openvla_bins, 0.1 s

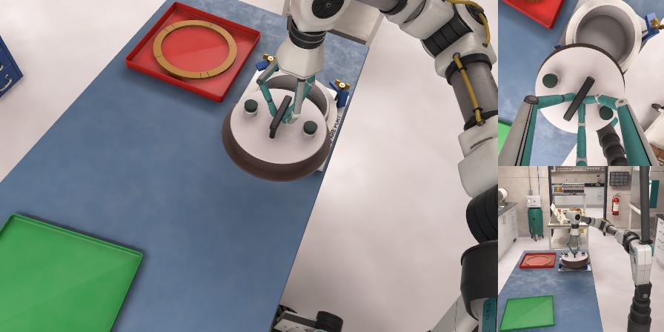R 73 -106 784, -10 52 85, 92 38 -12, 8, tips 0 -18 198, 4 5 196, -5 4 196. Base. Camera 794, 10 -51 -85

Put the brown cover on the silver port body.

134 114 138 128 128 128 26 128 128 128 128 128 128 128 128 128 128 128 128
